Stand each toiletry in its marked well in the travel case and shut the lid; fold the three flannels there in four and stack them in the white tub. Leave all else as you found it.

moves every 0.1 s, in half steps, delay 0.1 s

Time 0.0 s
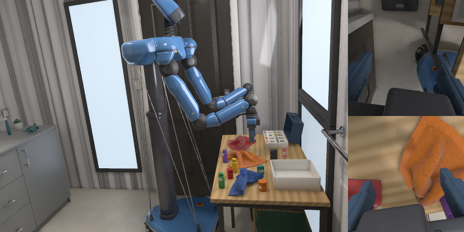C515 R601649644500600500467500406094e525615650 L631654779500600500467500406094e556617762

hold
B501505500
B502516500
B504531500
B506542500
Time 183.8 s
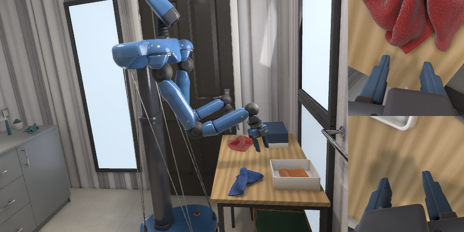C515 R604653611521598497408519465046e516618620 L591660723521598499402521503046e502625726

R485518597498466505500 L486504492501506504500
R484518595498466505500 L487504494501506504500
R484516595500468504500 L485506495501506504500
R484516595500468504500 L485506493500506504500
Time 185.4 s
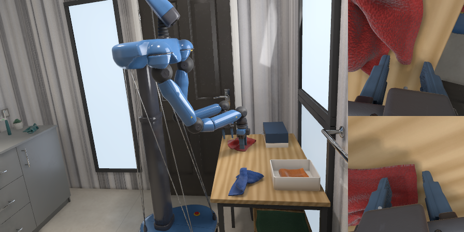C515 R593671671504600506451507413046e516616639 L578670718507600499402507519046e496624728

R500500500 L500500500500500500493
R500504500 L500506500
R500510500 L499512498
R500516500 L497518499
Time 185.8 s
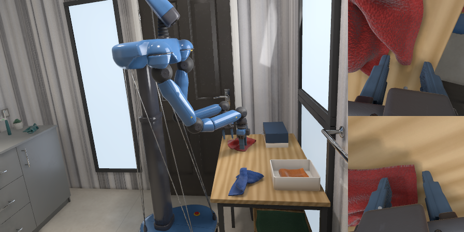C515 R593672671504600506451507413046e516616639 L578671718507600499402507519046e496624728

R500520500 L498522501
R500518500 L498520501
R500514500 L500516500
R500510500 L500512500
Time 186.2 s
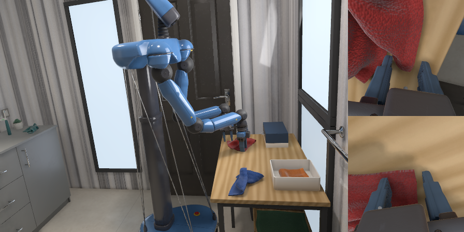C515 R593676671504600506451507413046e516616639 L578676717507600499402507519039e495624728

R500508500 L500508500500500500497
hold
hold
hold
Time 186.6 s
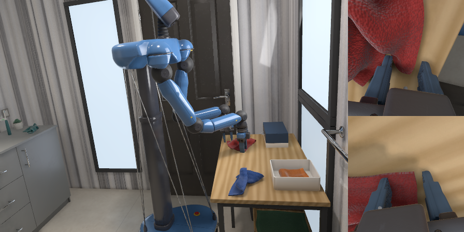C515 R593677671504600506451507413046e516616639 L578677717507600499402507519037e495624728

hold
hold
R501500502500500500494 L500502500500500500497
R502500506 L502502499
R504500505500500500493 L504502499501500502496
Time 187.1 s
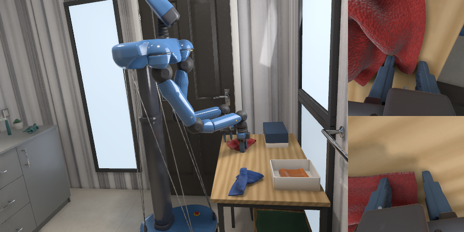C515 R593677671504600506451507413046e516616639 L578677717507600498402508519033e495624728

R504500505 L504502499501500502493
R504500505501500502493 L504502500
R502500506 L504502500500500500495
R502500506500500500493 L504502499
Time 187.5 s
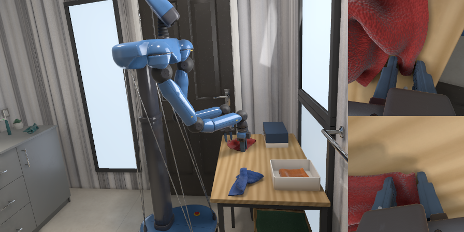C515 R594677672503600506451507413032e517616640 L579677717507600498402507519026e496624728

R502500506 L504502499501500502496
R502500506500500500493 L504502500
R504500505 L504502500500500500497
R504500505498500501495 L506502500
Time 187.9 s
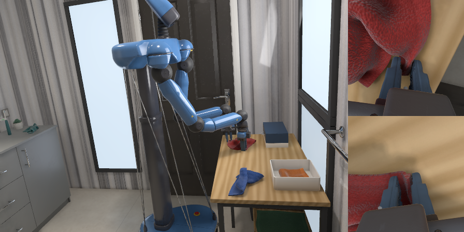C515 R594677673504600507451507413018e518615640 L580677717506600498402507519017e497624728

R505500507 L506502498500500500495
R505500507500500500495 L506502500
R504500505 L506502500502500499497
R501502502500500500497
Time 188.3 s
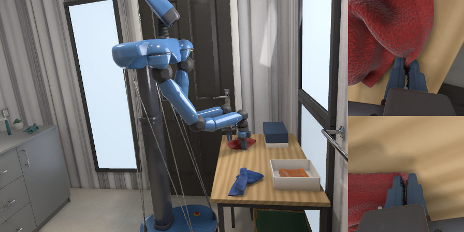C515 R595677675503600506451507413008e519614641 L581677717507600498402507519009e498624728

L502504499501500502497
hold
hold
R499504498500500500497
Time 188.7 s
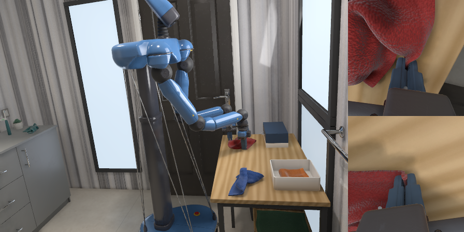C515 R595676675504600506451507413005e520614641 L581676717507600499402507519005e499625728

R499504498500500500504
R497506499499500503504 L500504500500500500504
hold
hold
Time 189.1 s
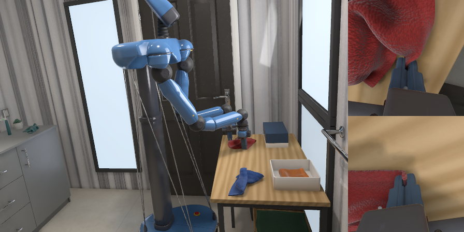C515 R596676675504600506451507413005e520614641 L581676717507600498402507519005e499625728

R499504498500500500500
R500496496499504498500 L502494499499500498500
R501486491496510495500 L504484499499498496500
R502470489492514490500 L506468500498494494500
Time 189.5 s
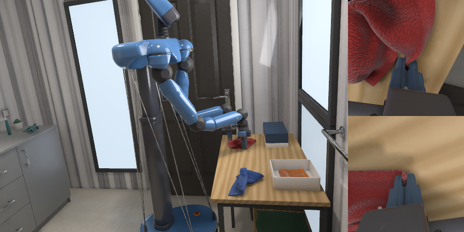C515 R596675675505600505449507414005e519614641 L582675717508600498402508519005e498625728

R505456485491518486500 L508454499497492493500
R506450481493522486500 L511450496496492489500
R504450477494526485500 L514452493497492486500
R505452474498528484500 L517454489496494484500
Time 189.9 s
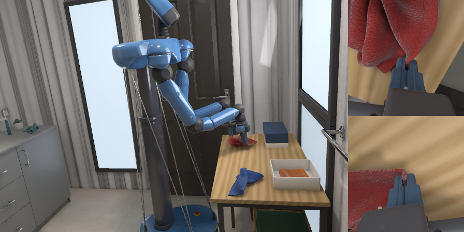C515 R597666671515599498438508422005e516616641 L584666716515599496402515513005e498624728

R507456472502528482500 L520454486494494483500
R506456470504526482500 L520454484494494483500
R506454470504526482500 L520454484494496483500
R506454470502528482500 L519454482494496483500
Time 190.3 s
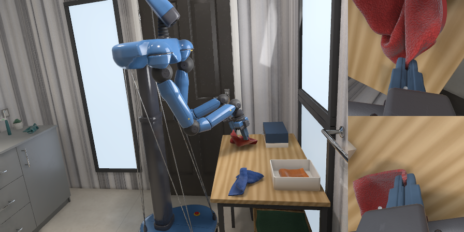C515 R598655665528596495425518437005e511619638 L588655713527596493404528507005e497624728

R505456466504528483500 L520454480496496484500
R501456461506528483500 L520454473497500486500
R498454456507528485500 L519456465497502486500
R497456452510528486500 L519456459497502486500
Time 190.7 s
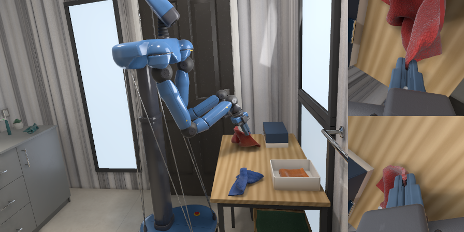C515 R598645657539592491416531455005e507621635 L593645708538592491408539505005e499625729

R496456450511528485500 L520454456499502485500
R496456448509526484500 L520454456500504487500
R496454448509526484500 L520454456498504488500
R496456448511528485500 L520456456498504488500
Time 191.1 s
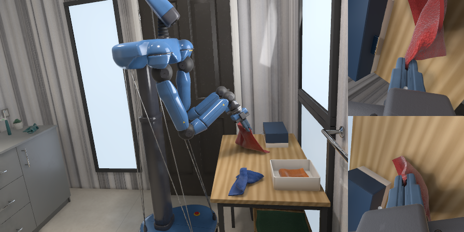C515 R597635645548587489414544476005e503622632 L597635698547588489412548507005e505625729

R495458446510526486500 L521458454500504487500
R495460442510524488500 L521460447500506489500
R496462437511522489500 L521462441501506491500
R497466435510520492500 L521464437504508492500
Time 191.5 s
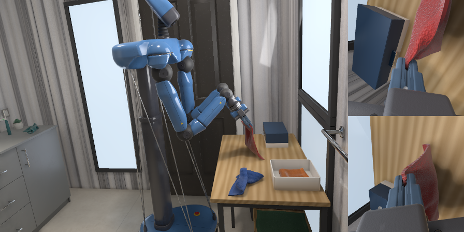C515 R596625633554583487416554497005e501623629 L601626687554583487417555510005e514626726

R496466433510518492500 L522466434504508494500
R495466434510518492500 L521466437504508494500
R494468438510518492500 L520468439504508492500
R497474452509514495500 L515474454502506495500
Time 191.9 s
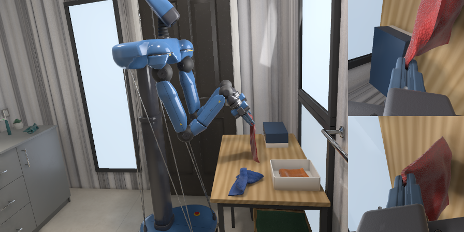C515 R595618618557581486420559513005e501623625 L606618672557581486421558516005e526625717

R499482468505508496500 L510482471500504496500
R499490485501504497500 L505492485501504497500
hold
R500500500500502500500
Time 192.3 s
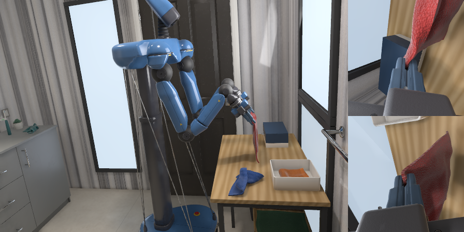C515 R595615612558580486422560519005e503623623 L608615666558580486422560519005e530623712

hold
hold
hold
L500498500
